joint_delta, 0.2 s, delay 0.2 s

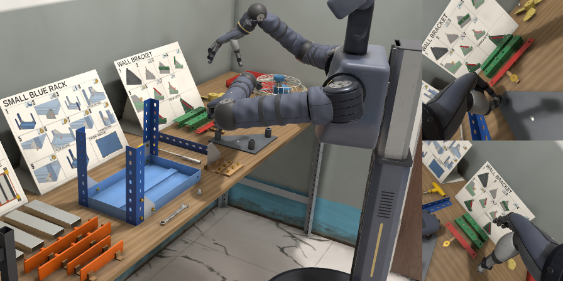R joints 65 64 -36 117 -112 96 -141, 507 -320 1060, 0 0 -100, 100 0 0, 96, tips 15 -12 123, 21 106 124, 4 106 125, -13 107 122, -28 104 102. L joints 75 0 -89 94 38 -80 65, 487 -157 862, 7 7 -100, -87 48 -3, 0, tips 15 -38 124, 17 -56 126, 6 -44 66, -10 -42 59, -22 -41 53. Torso joints 634. Base. Camera 123 1770 1638, 18 -90 -39, -97 -22 5

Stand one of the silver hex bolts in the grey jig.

R500500500500500499500500 L492512498511481523503500t501494498i501506498m500500500r500501500l500500500 B500500500
